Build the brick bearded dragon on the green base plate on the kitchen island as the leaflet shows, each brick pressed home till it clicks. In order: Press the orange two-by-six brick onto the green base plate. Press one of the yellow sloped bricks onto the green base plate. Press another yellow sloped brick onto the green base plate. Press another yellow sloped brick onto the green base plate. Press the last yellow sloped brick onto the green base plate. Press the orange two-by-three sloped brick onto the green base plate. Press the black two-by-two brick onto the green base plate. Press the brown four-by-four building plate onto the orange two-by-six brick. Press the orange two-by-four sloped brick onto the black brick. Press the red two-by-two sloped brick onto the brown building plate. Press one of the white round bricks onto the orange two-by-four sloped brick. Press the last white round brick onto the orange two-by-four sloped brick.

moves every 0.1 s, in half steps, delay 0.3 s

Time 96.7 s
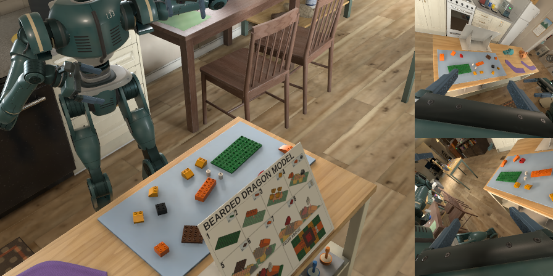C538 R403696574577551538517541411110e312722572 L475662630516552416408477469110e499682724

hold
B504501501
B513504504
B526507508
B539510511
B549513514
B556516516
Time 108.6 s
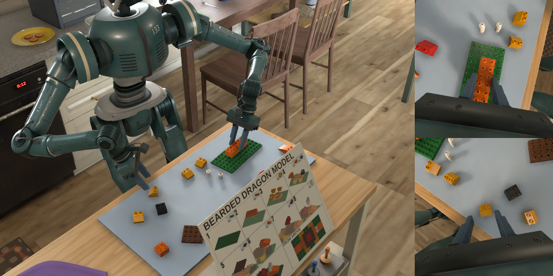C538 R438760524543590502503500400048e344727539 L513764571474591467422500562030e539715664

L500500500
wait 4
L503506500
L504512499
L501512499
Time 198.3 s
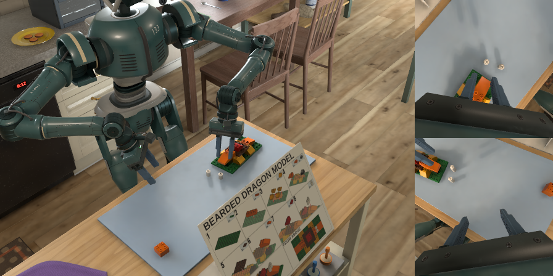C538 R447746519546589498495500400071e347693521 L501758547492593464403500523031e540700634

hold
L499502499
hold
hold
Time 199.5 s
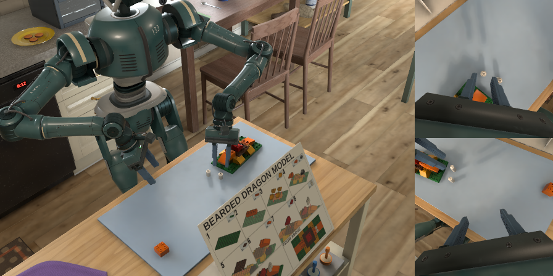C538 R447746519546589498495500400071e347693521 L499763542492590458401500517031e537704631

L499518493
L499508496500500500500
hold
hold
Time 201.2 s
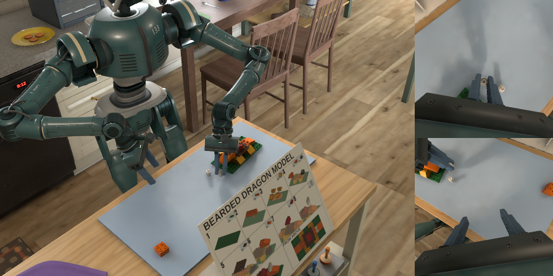C538 R447746519546589498495500400071e347693521 L499766540493590458401500517014e536705629

L519476565503472500500
L515492550501480499500
L508510528500490500500
L503520511
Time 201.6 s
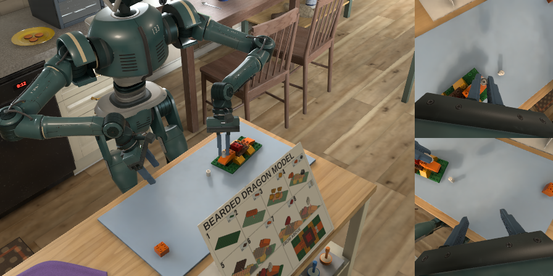C538 R447746519546589498495500400071e347693521 L503755553501590457400500496014e542700640

L501516501
hold
hold
hold
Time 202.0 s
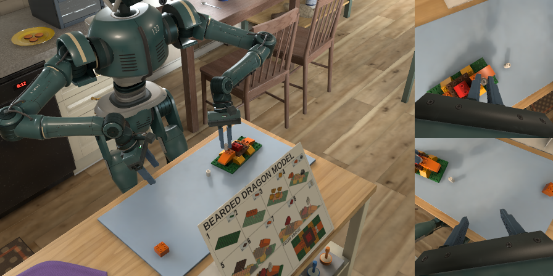C538 R447746519546589498495500400071e347693521 L505756560505591458401500487014e543700646

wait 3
L499504499
L497506500
L499508501
L500508500
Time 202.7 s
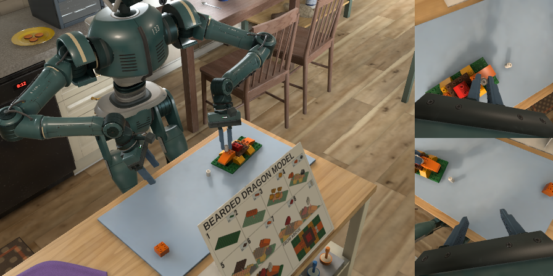C538 R447746519546589498495500400071e347693521 L505756560505591458401500487014e543701646

hold
hold
hold
hold
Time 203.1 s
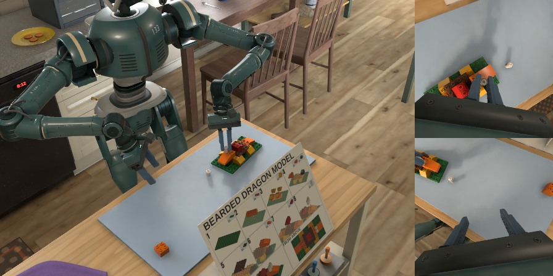C538 R447746519546589498495500400071e347693521 L504758560505591458401500487014e543702646

hold
hold
L500506500
L500512500
L500514500
L500518500
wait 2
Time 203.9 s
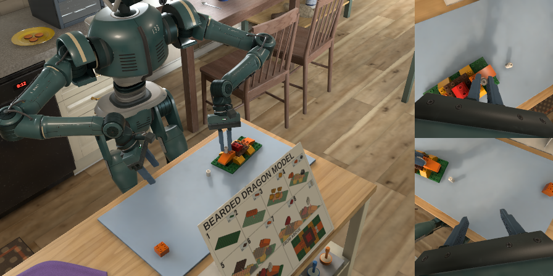C538 R447746519546589498495500400071e347693521 L504758560506590457401500487014e543702646

L500514500
L500510500
L500508500
hold
hold
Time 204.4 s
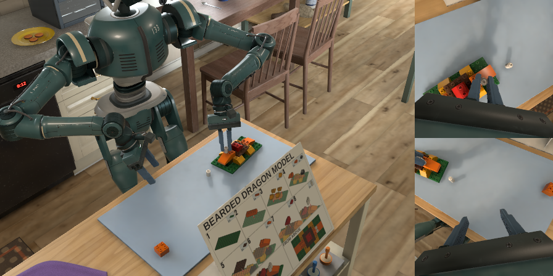C538 R447746519546589498495500400071e347693521 L504758560506590457401500487014e543702646

L500502500
L500498503
L500500503500500500500
L500502500
hold
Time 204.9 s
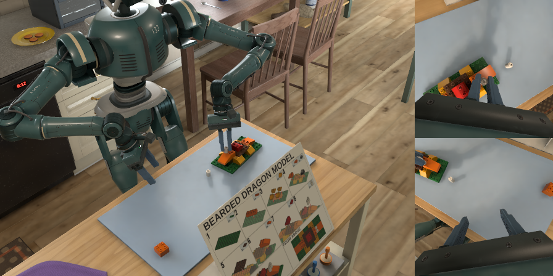C538 R447746519546589498495500400071e347693521 L504758560505590458401500487014e543702646

L500502500
hold
hold
hold
hold
L500502500
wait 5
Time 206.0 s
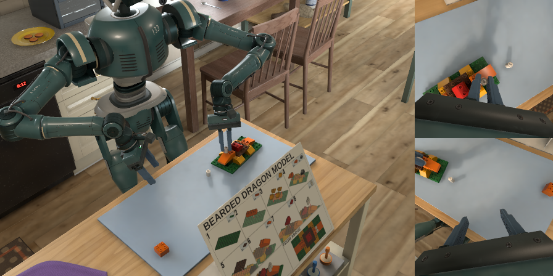C538 R447746519546589498495500400071e347693521 L504758560505590457401500487014e543702646

L500508500
L500512500
L500514500
L500512500
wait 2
L500508500
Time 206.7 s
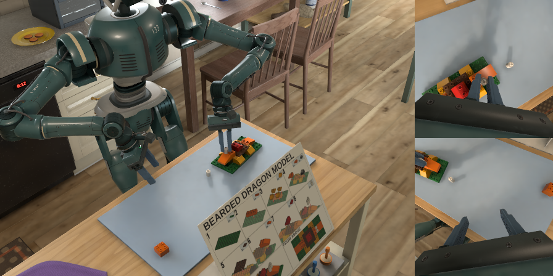C538 R447746519546589498495500400071e347693521 L504759560506590457401500487014e542703646

L500504500
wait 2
L500504500501500499510
L500504500500500500508
hold
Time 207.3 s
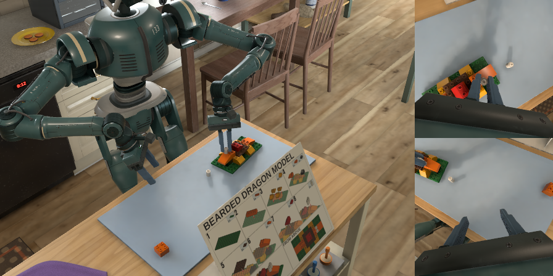C538 R447746519546589498495500400071e347693521 L504759560505590457401500487014e542703646

hold
L501490499501500499509
L500470500
L493450496500498500500e504474487
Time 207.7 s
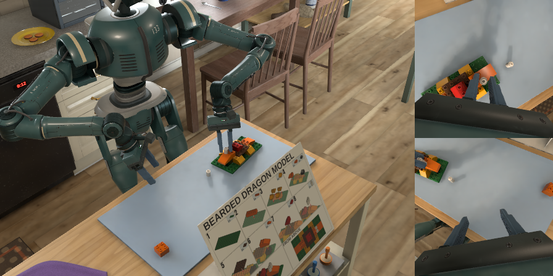C538 R447746519546589498495500400071e347693521 L504759560505590457401500487022e542703646

L482444490500492500500
L466462480501482501500
L452498471501472501500
L447524465503466500500
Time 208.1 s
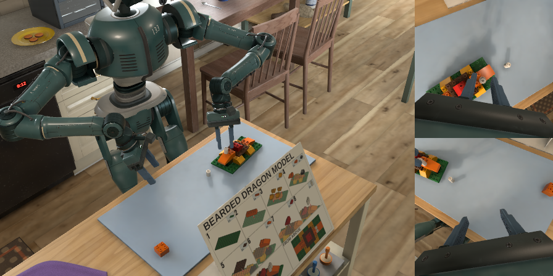C538 R447746519546589498495500400071e347693521 L504752560507590458401500486031e543699643

L444534465503464500500
L450534468501468501500
L459534473501472501500
L475532477500480500500
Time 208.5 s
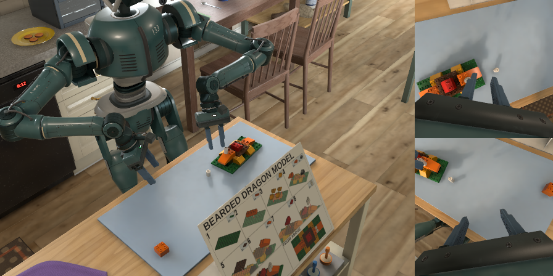C538 R447746519546589498495500400071e347693521 L495752554513591461405500469031e538702632

L490528484
L502520493
L503508497
hold
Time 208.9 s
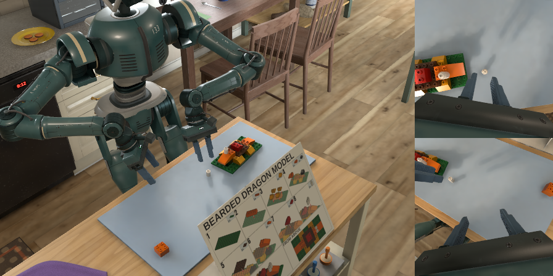C538 R447746519546589498495500400071e347693521 L487758548520591465413500450031e530708620

hold
hold
hold
hold
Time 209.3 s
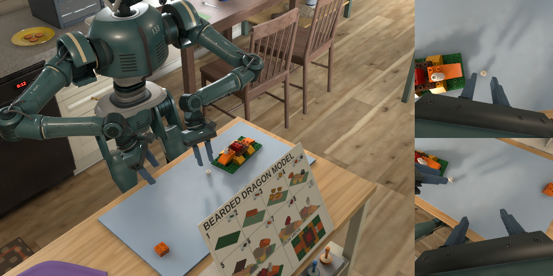C538 R447746519546589498495500400071e347693521 L487761547521591465414500450031e529709619

hold
L499498499
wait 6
L506516494
L509532489501500501500
L509538486
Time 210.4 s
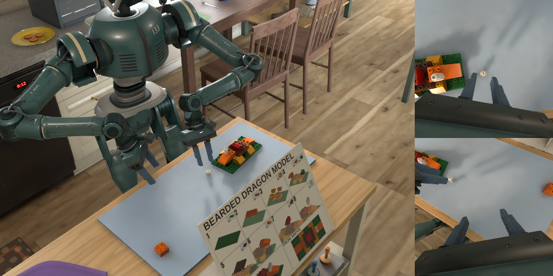C538 R447746519546589498495500400071e347693521 L487761547521591465414500450031e529709619

L509534486
L507526490
L503518494
L500510497
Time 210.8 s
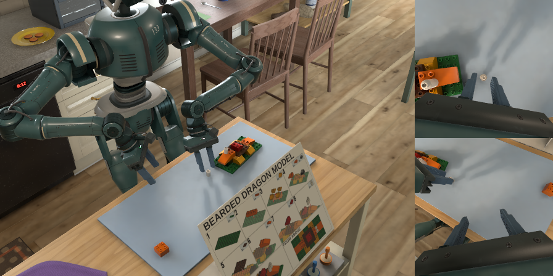C538 R447746519546589498495500400071e347693521 L489768544520592465414500450031e528712619

hold
hold
L501498499500500500469
hold
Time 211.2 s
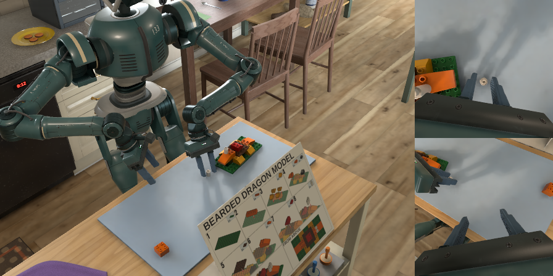C538 R447746519546589498495500400071e347693521 L489770543520592465413500450031e527713619

hold
hold
hold
hold
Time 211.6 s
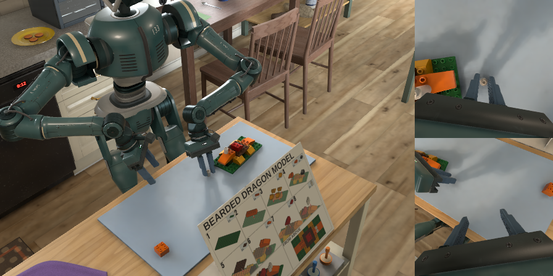C538 R447746519546589498495500400071e347693521 L489770543520592465413500450015e527712619

L501498501500498500500
L506478506500496500500
L514456512500490500500e515476504
L535442525500478500500
L555436539500468500500
L563434548500464500500
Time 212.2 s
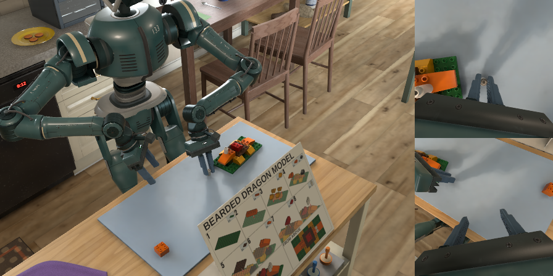C538 R447746519546589498495500400071e347693521 L489768544521592465414500449014e528712619

L563438548501464499500
L556456540501470499500
L545474532501478499500
L527500519500488500500
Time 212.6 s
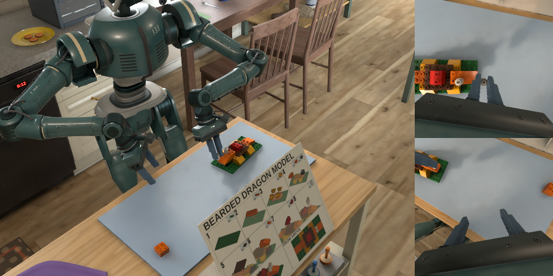C538 R447746519546589498495500400071e347693521 L499755551527591469426499433014e534706625

L510516507
L501516501
L500506500
hold
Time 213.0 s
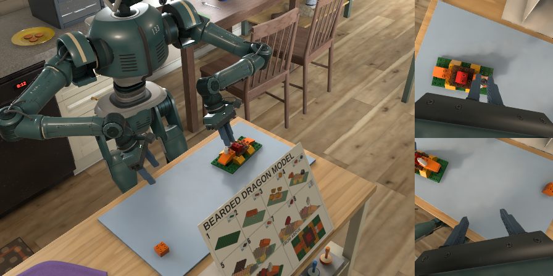C538 R447746519546589498495500400071e347693521 L509750558532591475439500421014e537704631

hold
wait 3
L501506499
L500510497
L500516497
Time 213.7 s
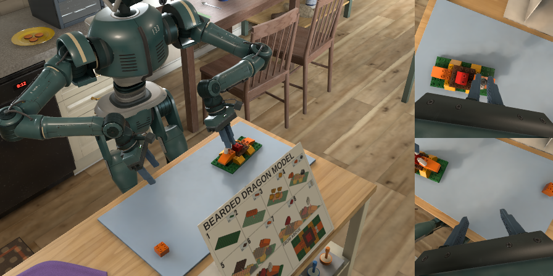C538 R447746519546589498495500400071e347693521 L509751558532591475439500421014e537704631

L500520500
L500522500
L500522500500498500500
L499518501
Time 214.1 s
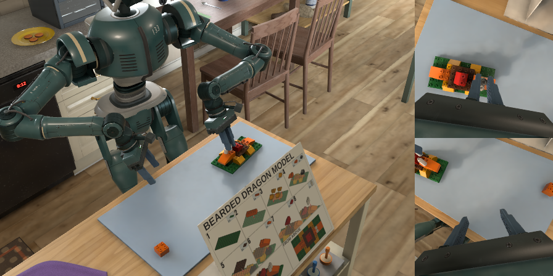C538 R447746519546589498495500400071e347693521 L509754558532591475439500421014e537705631

L499512501
L500504500
hold
hold
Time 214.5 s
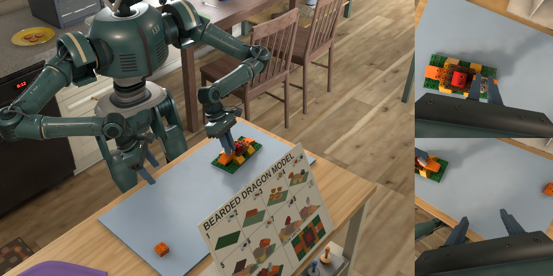C538 R447746519546589498495500400071e347693521 L509758558532591475439500421014e536707632

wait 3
L500506500
L500510500
L500514500
L500512500
L500512500
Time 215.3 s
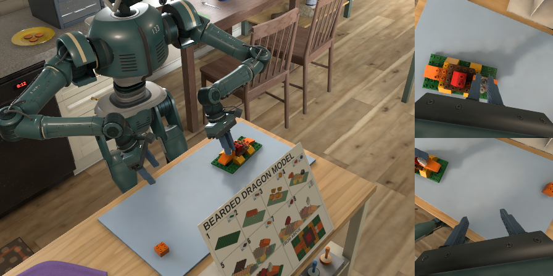C538 R447746519546589498495500400071e347693521 L509759558532591475439500421014e536708632

hold
L500508500
L500504500
L500502500
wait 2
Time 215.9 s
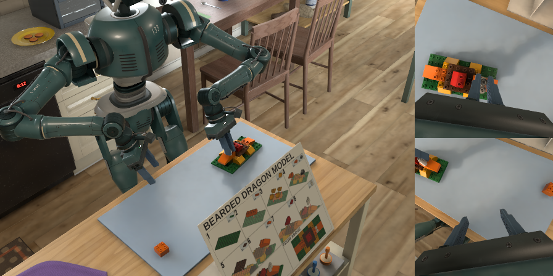C538 R447746519546589498495500400071e347693521 L509759558532591475439500421014e536708632

L500502500500498500510
L500502500500498500508
hold
hold
L500488500
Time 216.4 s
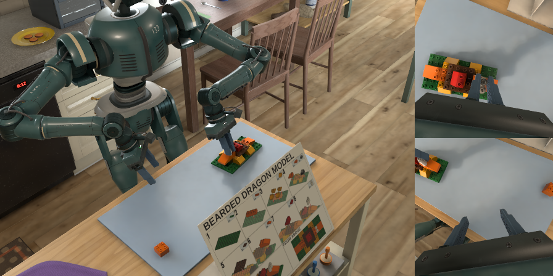C538 R447746519546589498495500400071e347693521 L509759558532591475440500420019e536708632

L503466500
L523450500500502500538
L555444499e522460523
L582448498e526460536
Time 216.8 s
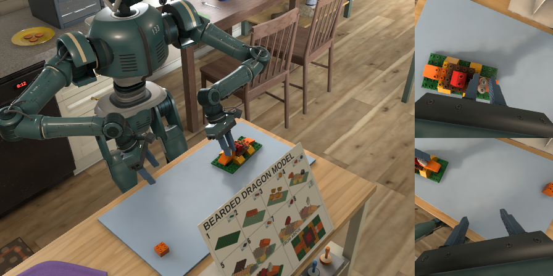C538 R447746519546589498495500400071e347693521 L509757558532591475440500420022e537707631

L596458499e523464539
L600466500
L602466499
L593468499
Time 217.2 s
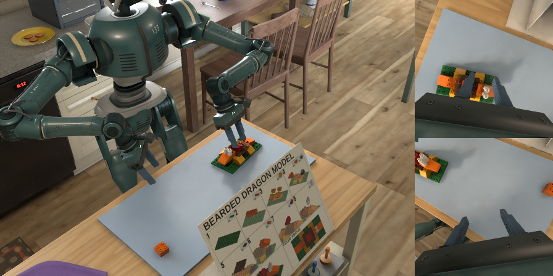C538 R447746519546589498495500400071e347693521 L519747558532591475439500421044e540701636

L581472500
L565478501
L550484499
L533490499
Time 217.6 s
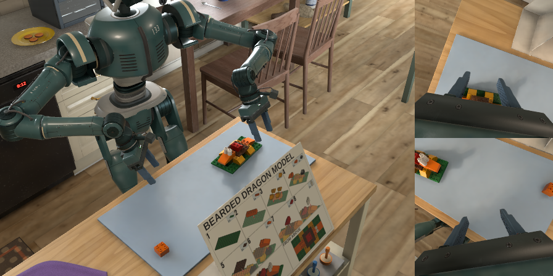C538 R447746519546589498495500400071e347693521 L540741558532592476439500421060e544695643

hold
hold
hold
hold
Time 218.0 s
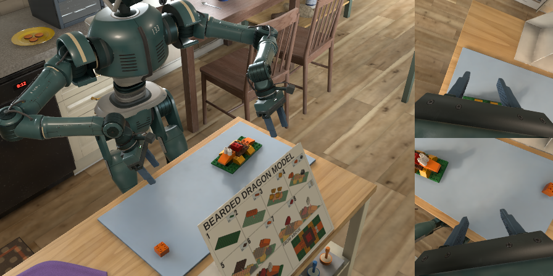C538 R447746519546589498495500400071e347693521 L551737558532591476439500421060e544693645

hold
hold
hold
hold
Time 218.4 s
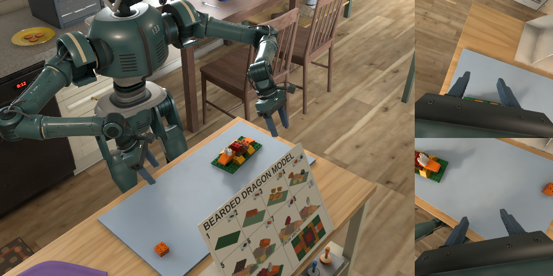C538 R447746519546589498495500400071e347693521 L551737558532591476439500421060e544693646

hold
hold
hold
hold
